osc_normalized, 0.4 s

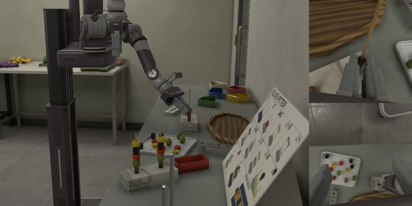R 183 -422 1200, 0 0 -100, 0 100 0, 94. L 469 -368 944, 62 -54 -58, -66 -75 0, 12. Base. Camera 310 -1877 1347, 1 97 -24, 100 -1 0

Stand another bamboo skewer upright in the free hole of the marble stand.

[0.000, 0.000, 0.000, 0.000, 0.000, 0.000, -1.00, -0.001, 0.004, -0.062, 0.000, 0.000, 0.000, 0.85, 0.000, 0.000, 0.000]
